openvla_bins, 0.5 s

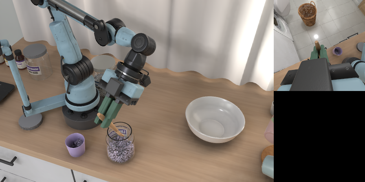R -85 75 707, -47 87 16, -80 -50 34, 10. Camera 769, 0 -75 -66

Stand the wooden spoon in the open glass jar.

134 148 168 110 123 133 0
